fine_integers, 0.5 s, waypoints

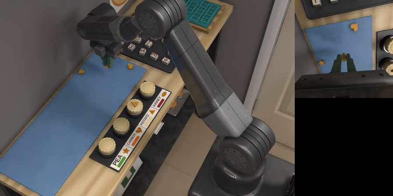R 642 -185 79, 1 0 -100, -100 10 -1, 14. Base. Camera 13 663 1226, 29 -54 -79, -88 -48 0
64171,-18535,7896,-21069,23239,-63,1418,0,0,0

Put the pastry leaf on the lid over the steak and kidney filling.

53298,-18080,7886,-21873,22510,-75,1343,0,-1,0
